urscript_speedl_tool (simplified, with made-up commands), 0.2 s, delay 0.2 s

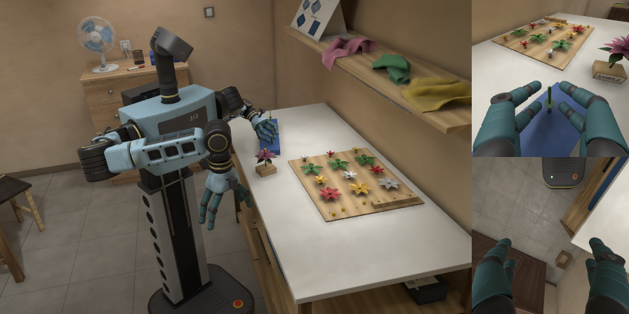R -78 629 845, 0 100 0, 76 0 65, 112, tips 19 -66 131, 19 66 131, -19 66 131, -19 -66 131. L 108 878 1771, 58 50 -64, -74 0 -67, 25, tips 19 21 131, 19 -21 131, -19 -21 131, -19 21 131. Base. Camera 956, -4 48 87, 100 8 0

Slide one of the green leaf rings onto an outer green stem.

right: speedl(in_tool([0.000, 0.000, 0.000, 0.00, 0.00, 0.00]), a=5)
right: rq_move(0)
right: set_thumb([0.000, 0.000, 0.000])
right: set_index([0.000, 0.000, 0.000])
right: set_middle([0.000, 0.000, 0.000])
right: set_ring([0.000, 0.000, 0.000])
left: speedl(in_tool([0.090, 0.006, -0.115, 0.13, -0.09, -0.08]), a=5)
left: rq_move(197)
left: set_thumb([0.000, 0.000, 0.000])
left: set_index([0.000, 0.000, 0.000])
left: set_middle([0.000, 0.000, 0.000])
left: set_ring([0.000, 0.000, 0.000])
set_base([0.000, 0.000, 0.00])
